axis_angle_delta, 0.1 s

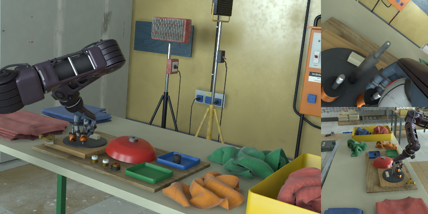R 500 -52 76, 2 6 -100, 95 -32 0, 20, tips 13 21 105, 20 54 105, 6 55 105, -8 36 47, -18 35 43. Base. Camera -644 -1062 505, 84 51 -20, 53 -84 7

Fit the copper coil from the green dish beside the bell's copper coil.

position: 0.0 -0.1 -0.6; gripper: 0.6; thumb: 0.1 1.5 -0.4; index: -0.1 -0.8 -0.2; middle: 0.0 -0.8 -0.3; ring: 0.0 0.0 0.0; little: 0.0 0.0 0.0
base: 0.0 0.0 0.0
